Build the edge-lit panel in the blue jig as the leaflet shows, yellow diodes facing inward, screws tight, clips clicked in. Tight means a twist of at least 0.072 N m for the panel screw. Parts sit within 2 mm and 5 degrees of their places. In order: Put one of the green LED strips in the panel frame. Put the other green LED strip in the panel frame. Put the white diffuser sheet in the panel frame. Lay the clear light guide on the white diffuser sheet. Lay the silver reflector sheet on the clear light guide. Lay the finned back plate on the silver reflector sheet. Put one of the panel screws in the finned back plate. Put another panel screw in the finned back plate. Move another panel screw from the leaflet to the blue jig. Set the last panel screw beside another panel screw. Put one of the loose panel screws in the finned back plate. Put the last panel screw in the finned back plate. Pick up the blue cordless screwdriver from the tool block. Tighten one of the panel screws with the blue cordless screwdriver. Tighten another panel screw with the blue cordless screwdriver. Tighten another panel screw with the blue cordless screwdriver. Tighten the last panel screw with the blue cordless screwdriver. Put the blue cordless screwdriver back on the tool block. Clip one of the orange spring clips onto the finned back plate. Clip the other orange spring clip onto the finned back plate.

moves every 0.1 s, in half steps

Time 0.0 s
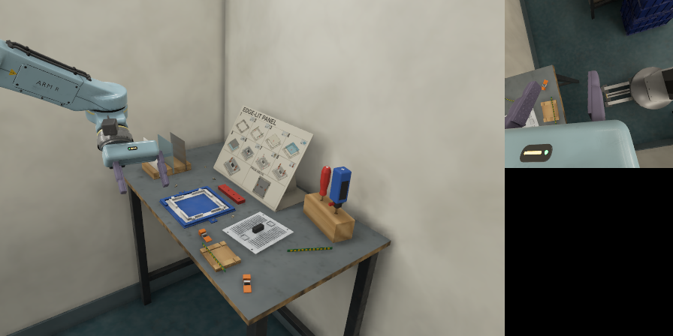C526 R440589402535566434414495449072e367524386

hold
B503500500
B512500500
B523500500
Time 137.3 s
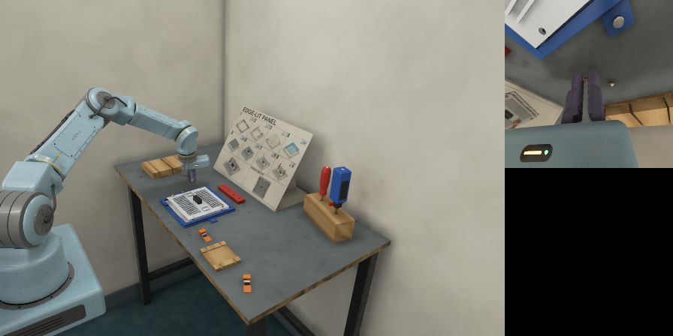C526 R445666562508599512404510475007e388580506

R503490491478478477500
R503488491478480477500
R503490491478480477500
R502490489478478479500
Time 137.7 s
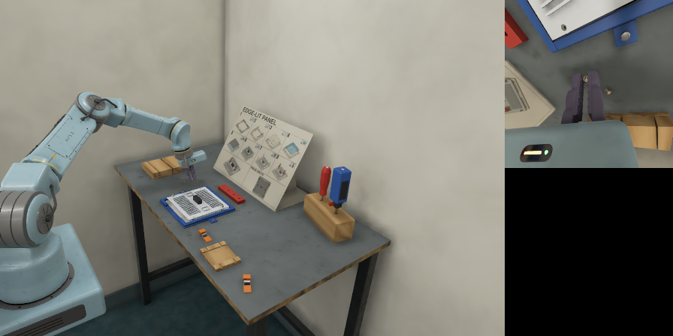C526 R445663560525597497413522456007e380584508

R504490487478478479500
R502492488478478479500
R500492488476478480500
R502492486476480480500
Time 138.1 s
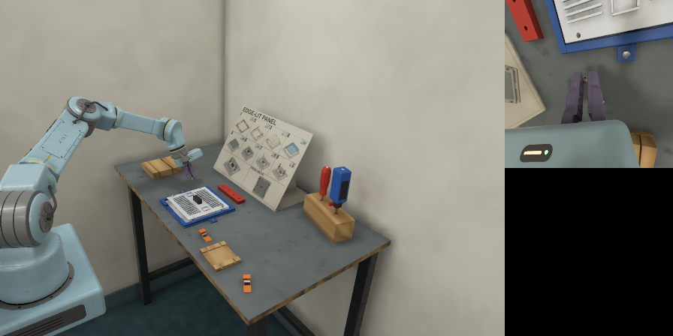C526 R446661557541590487426525438007e373588508

R502494486476480480500
R502496486477480482500
R500496488475480482500
R502494488475480482500
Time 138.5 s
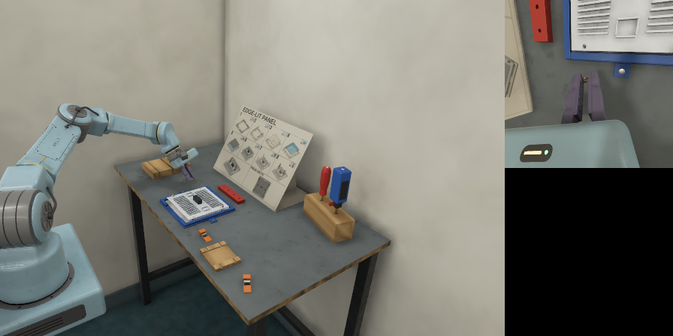C526 R446660555554582480438523425007e365594509

R502496488474480480500
R502498489474480480500
R503500491475480482500
R503500491475480482500e465546498
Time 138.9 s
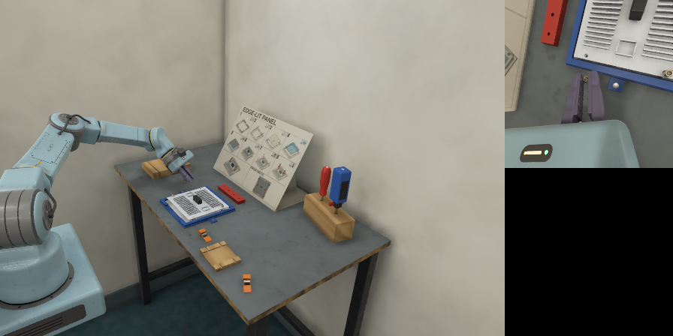C526 R447660552570567474454514412007e358601509

R505498493475480482500e467552497
R505500495472482480500e469564495
R508502497475484482500
R511512496486490490500
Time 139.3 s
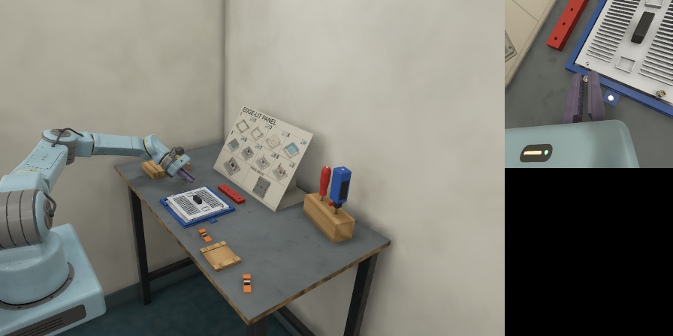C526 R448660551581552473467502406007e352613508

R513516496
R509512494
R502504500
R500500500
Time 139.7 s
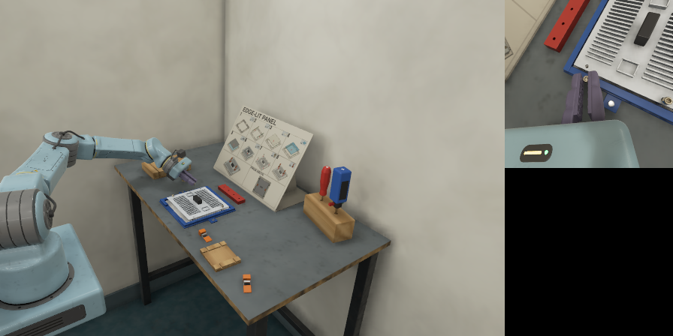C526 R449662551582551473468502405007e353615508

hold
R506500499
R523502494
R536504488
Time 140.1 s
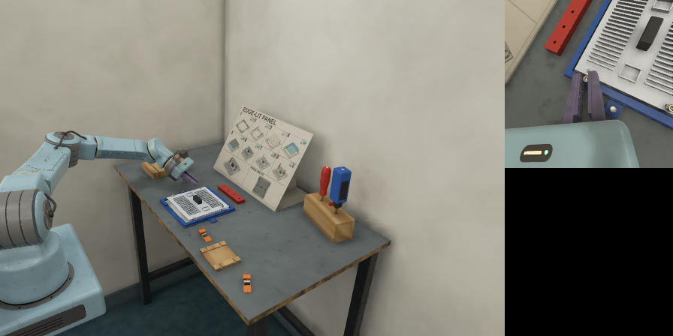C526 R453662550581551473468502405007e354615508

R529506489
R511508496
R502512500
R500514500
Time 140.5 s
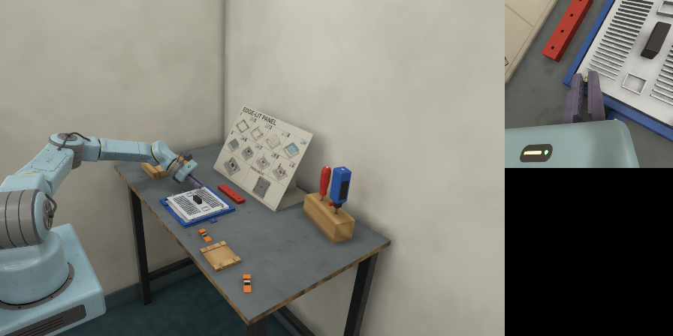C526 R455664549581551473468502405007e356617509

hold
hold
R500500500
hold
R500500500500500500510
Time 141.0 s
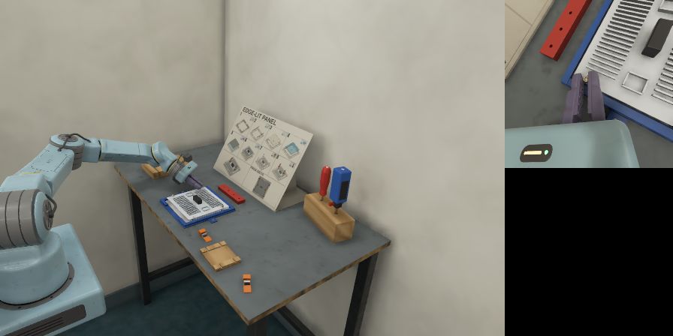C526 R455665549581551473468502405007e357618509

R500500500500500500505
hold
hold
R500496500
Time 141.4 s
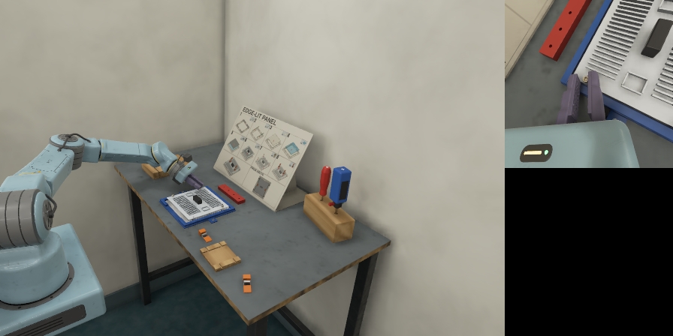C526 R455665549581551473468502405013e356618509

R498486498
R497478496
R499484496
hold
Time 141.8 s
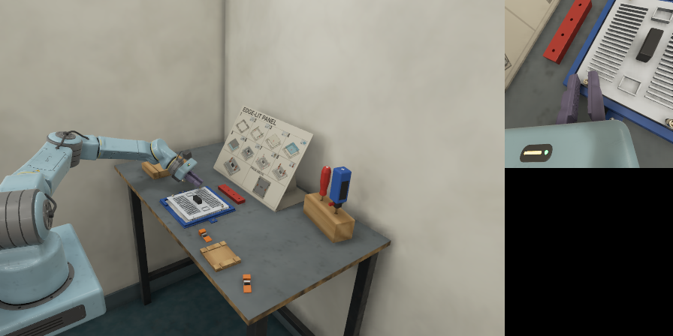C526 R455662548581551473468502405013e355615509

hold
R498498500498500500509
R498492500489500506500
R496488501478500514500
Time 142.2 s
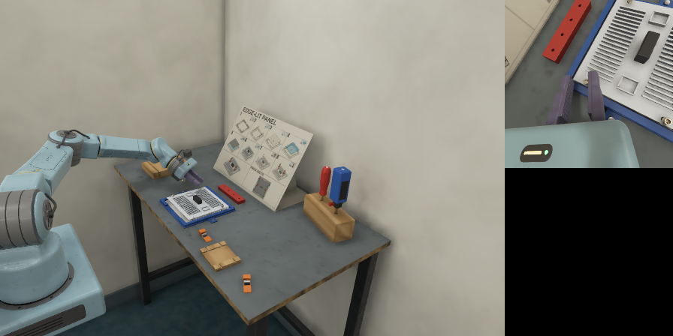C526 R455661548580552470468495405022e356615509

R494486503473498519500
R491486510471496521500
R489488516471492523500
R489492518471488523500
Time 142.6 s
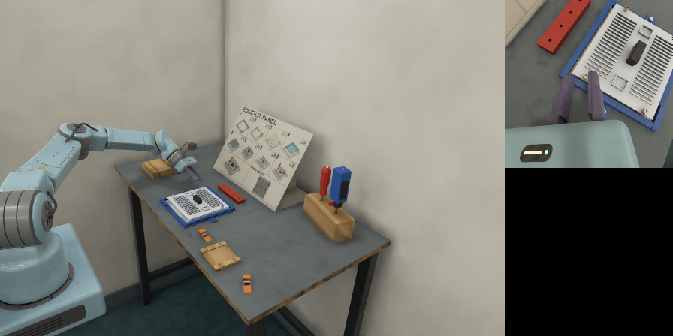C526 R453658550573557462475470408022e363609510

R488494522473484523500
R488496524476484524500
R488498526478482524500
R488500526479480522500
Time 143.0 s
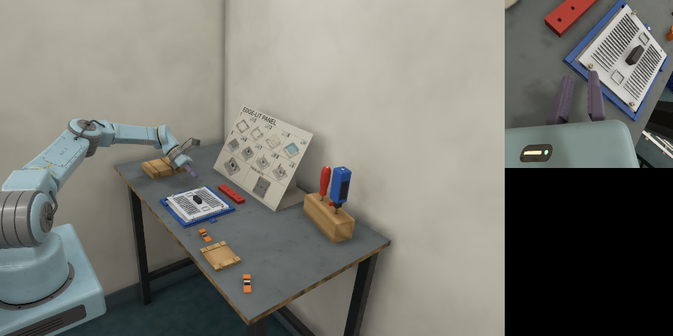C526 R450657556568562461494451413022e370606511

R486500525479478522500
R486500527479476522500
R488500526479476522500
R488502524481476521500
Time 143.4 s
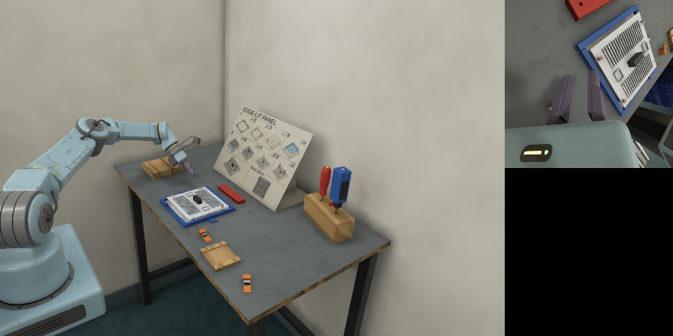C526 R447657562565566462518439423022e375605511

R488502524481474521500
R486502525483474521500
R486504525483474521500
R490504522483472519500
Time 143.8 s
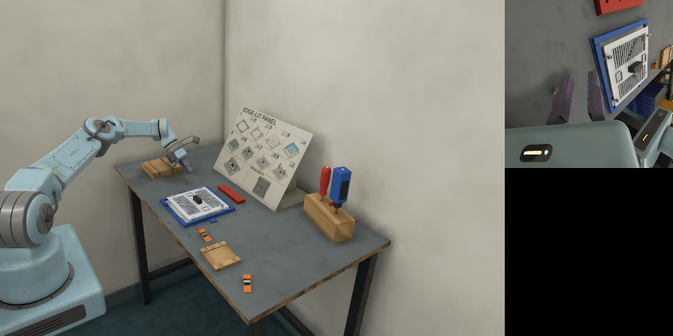C526 R444658567561571466542434437022e380605511

R487504520483472519500
R487502518483472519500
R489504518483472519500
R489504518485470519500
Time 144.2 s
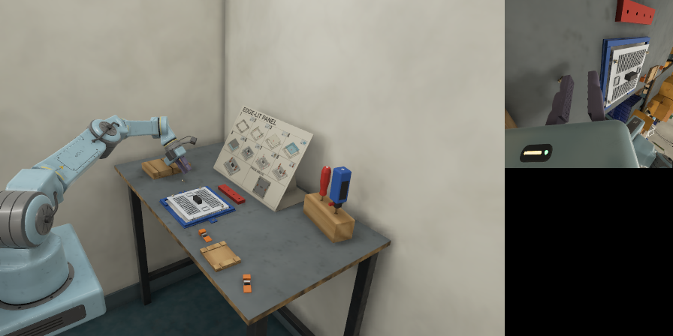C526 R441659571558575469562434457022e384606511

R489504518485470517500
R489502516485470517500
R490506514485470517500
R488504514487470518500
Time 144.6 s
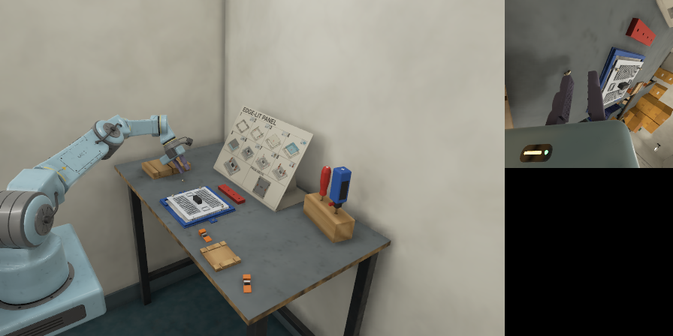C526 R439659574555579474578440481022e386607511

R488504514487470518500
R490504512487470516500
R491504510487468516500
R490502510487468516500
